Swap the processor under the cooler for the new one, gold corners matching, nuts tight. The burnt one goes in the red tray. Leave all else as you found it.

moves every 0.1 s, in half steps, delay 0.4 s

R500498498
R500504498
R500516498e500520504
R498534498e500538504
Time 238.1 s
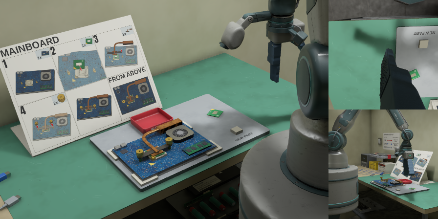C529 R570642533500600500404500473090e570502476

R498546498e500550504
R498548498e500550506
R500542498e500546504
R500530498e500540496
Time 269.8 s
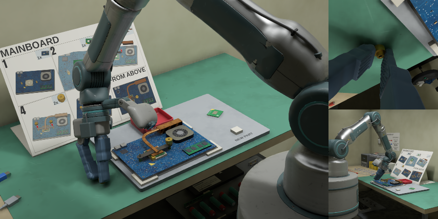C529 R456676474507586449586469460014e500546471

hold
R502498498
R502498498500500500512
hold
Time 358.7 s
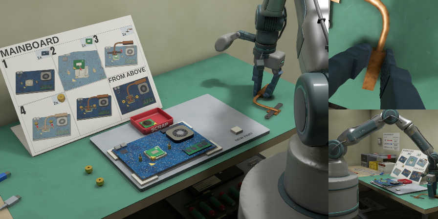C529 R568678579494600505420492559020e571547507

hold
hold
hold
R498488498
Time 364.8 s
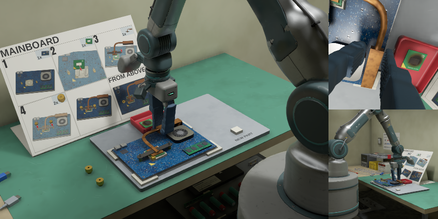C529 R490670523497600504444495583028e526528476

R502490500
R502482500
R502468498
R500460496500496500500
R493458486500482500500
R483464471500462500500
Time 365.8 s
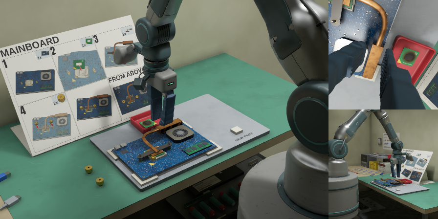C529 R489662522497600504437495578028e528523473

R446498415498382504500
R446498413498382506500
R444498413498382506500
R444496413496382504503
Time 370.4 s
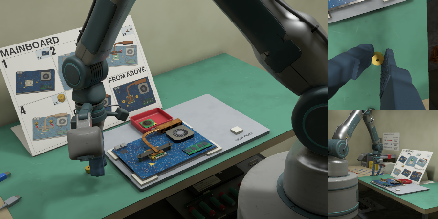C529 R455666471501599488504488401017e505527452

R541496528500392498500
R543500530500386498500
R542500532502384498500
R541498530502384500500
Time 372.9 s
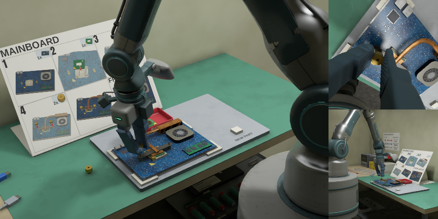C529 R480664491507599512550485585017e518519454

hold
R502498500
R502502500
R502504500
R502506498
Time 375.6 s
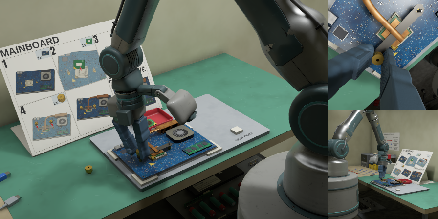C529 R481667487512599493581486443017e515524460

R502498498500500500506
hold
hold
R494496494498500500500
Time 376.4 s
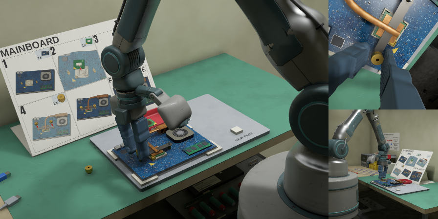C529 R481667487511599491573486433023e515524460

R526496507
R529498521
R533498526
R523498523
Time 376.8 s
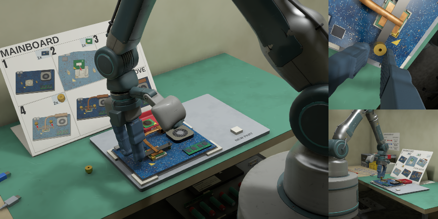C529 R478667484512599490573484433023e514524459

R505498520
R488498507
R479498489
R473498477
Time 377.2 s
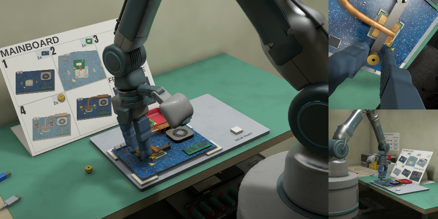C529 R483667487512599490573484433024e516523461

R471498473
R481498475
R497498480500500502500
R516498491
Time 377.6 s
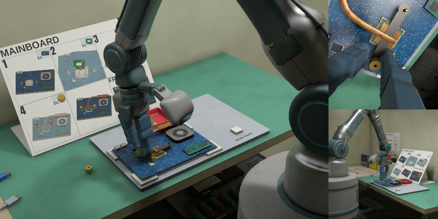C529 R482667488512599489573484433023e516524462

R526498507
R529498521
R531498526
R523496523
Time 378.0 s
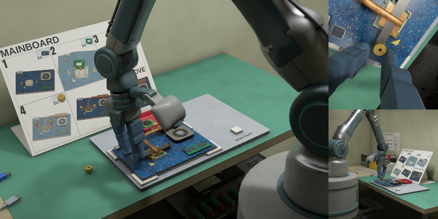C529 R478667484512599490573484433023e514524459

R505496518
R488498507
R478498491
R475498477
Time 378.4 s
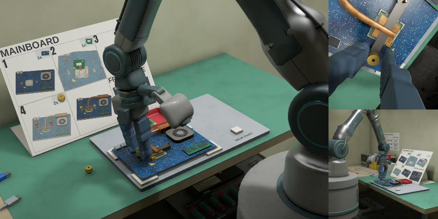C529 R483667487511599489573484433024e516523461

R469498472
R479498475
R497498480
R516498491
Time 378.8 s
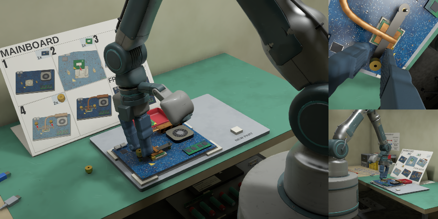C529 R482667489512599489573484433023e516524462

R528498507
R529498521
R533498526
R521498521
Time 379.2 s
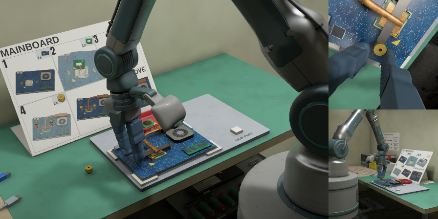C529 R478667484512599490573484433023e514524459

R505498518
R488498507
R478498491
R475498477
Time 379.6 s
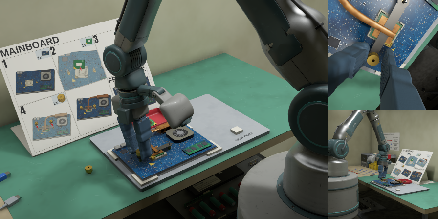C529 R483667487511599489573484433024e516523461

R469498472
R481498475
R497498478
R516498491
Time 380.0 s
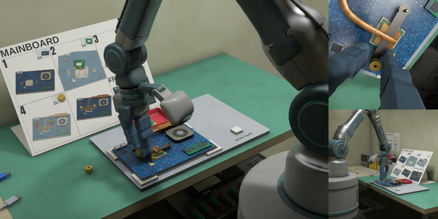C529 R483667489512599489573483433023e516524462

R526496507
R529496521
R533498526
R523498523
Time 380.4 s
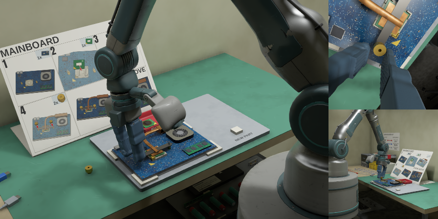C529 R478667484512599490573484433023e513524459

R505498518
R488498505
R479498489
R475498477
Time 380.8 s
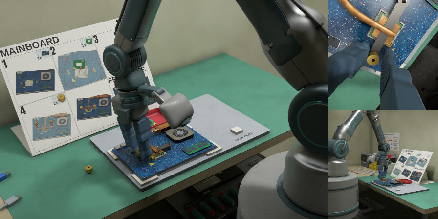C529 R482667486511599490573484433024e516523461

R471498473
R481498475
R499498478
R516498491
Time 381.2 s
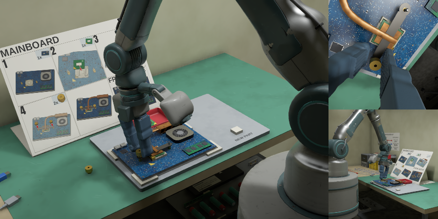C529 R482667488512599489573484433023e515524462

R526496507
R531498522
R533498526
R523498523
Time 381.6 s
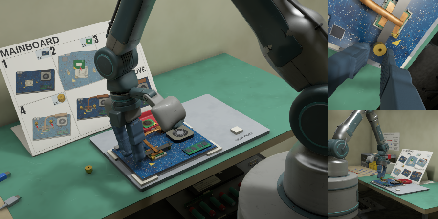C529 R478667484512599490573484433023e513524459

R505498518
R493498512
R494498508
hold
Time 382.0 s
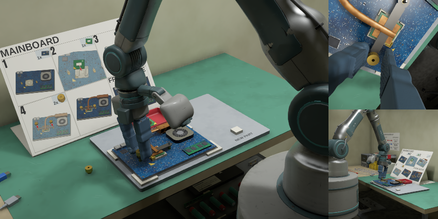C529 R483667487511599490573485433024e516523461

hold
R488498491
R479498479
R471498473
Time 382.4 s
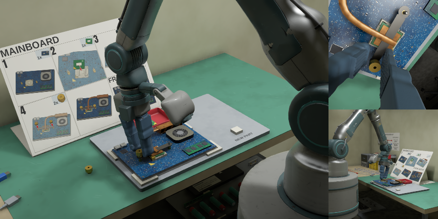C529 R483667490512599489573484433023e516524463

R473498473
R489498477
R507496482
R522496499
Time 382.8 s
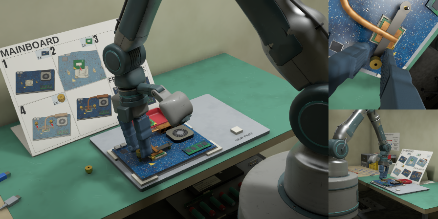C529 R481667488512599489573484433023e515525462

R527496515
R533498526
R531498526
R515500521
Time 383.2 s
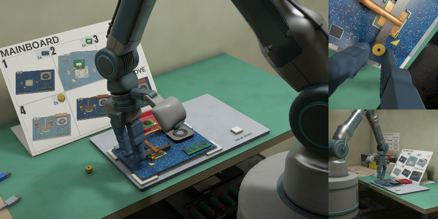C529 R479668483512599490573484433023e514524459

R495502512
R482500497
R479500483
R485498483
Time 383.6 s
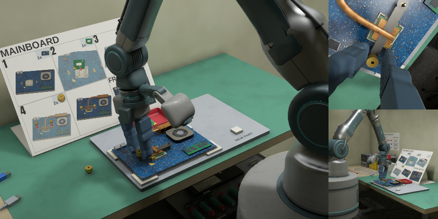C529 R483667488511599489573485433024e517523462

R495498490500500502477
hold
R504496498500500500500
hold
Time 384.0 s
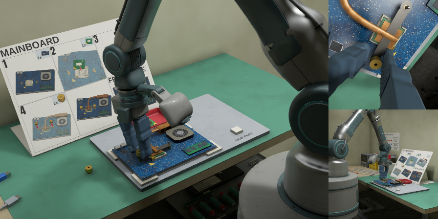C529 R481668488512599489573484433023e515525462

R504496498500508500500
R500496496500550500500
R496496494500596500500
R494496494500622500500
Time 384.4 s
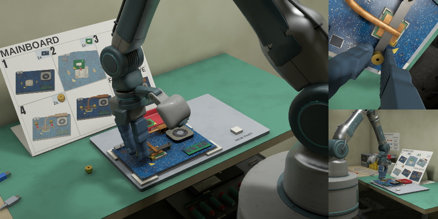C529 R480668487512599489573484433017e515525461

R492496496500626500500
R492496498498626500500
R492496502498626500500
R494496504498626502500
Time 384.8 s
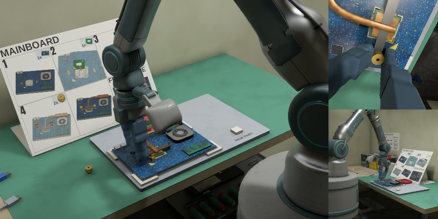C529 R480668486508599486547484413017e516524462

R494496506500626502500
R496496508500626500500
R498498508498618500500
R500498506500576502500
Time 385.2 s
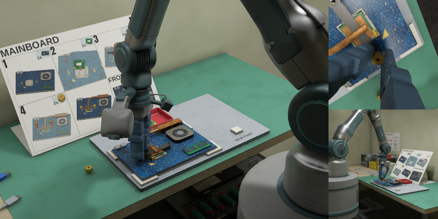C529 R478668486496599485472485405017e519523463

R502498500500532502500
hold
R502498498
R502498498500506502500
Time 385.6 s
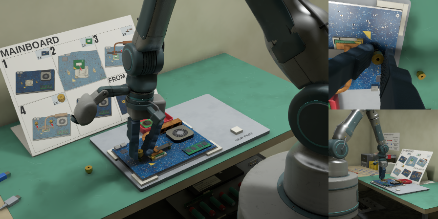C529 R476668488486599495406485471017e520521461

R502498502500536500500
R502498506500570500500
R504498508500588500500
R504498506500588502500
